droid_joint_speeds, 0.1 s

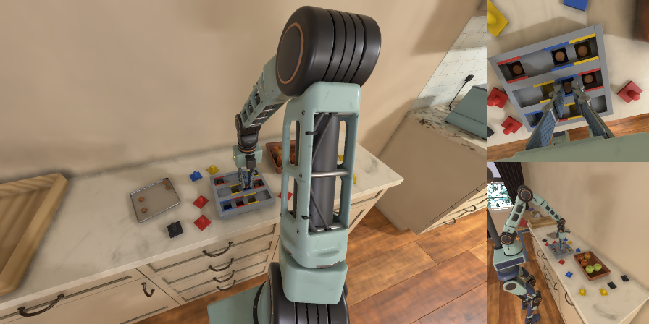R joints 20 26 16 113 -10 42 2, 468 -52 63, 0 0 -100, 0 -100 0, 19. Torso joints 395. Base. Camera 0 110 637, 70 -22 -68, -30 -95 0

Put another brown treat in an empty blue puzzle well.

[-0.03, 0.09, -0.03, 0.00, -0.03, -0.09, 0.03, 0.92, 0.000, 0.000, 0.000, 0.00]
